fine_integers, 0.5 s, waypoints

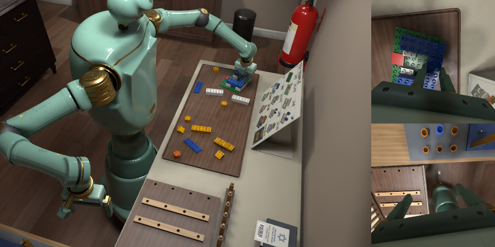R 156 -563 225, 1 0 -100, -99 -17 -1, 110. L 513 490 55, 5 14 -99, 94 -33 1, 31. Base. Camera 546 -927 1091, -18 68 -72, 96 28 2
15605,-56340,22480,-24017,20192,-56,11000,51261,49035,5474,-24903,-17677,-1898,3058,0,0,0

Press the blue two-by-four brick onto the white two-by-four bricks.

15768,-56241,22519,-24033,20204,-49,11000,51293,49041,4722,-24917,-17694,-1832,0,2,-2,-2
